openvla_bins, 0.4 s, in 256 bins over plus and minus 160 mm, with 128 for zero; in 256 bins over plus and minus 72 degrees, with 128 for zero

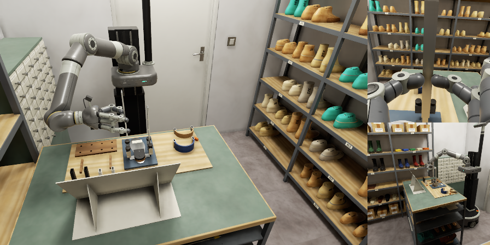R -276 -39 1071, 96 -10 26, 27 53 -80, 10, tips 0 -19 158, 30 103 173, 0 14 160, -30 96 176. Base. Camera 858, 4 -84 -55

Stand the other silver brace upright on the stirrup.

125 157 147 128 129 127 0 128 128 128 128 128 128 128 128 128 128 128 128 128 128 128
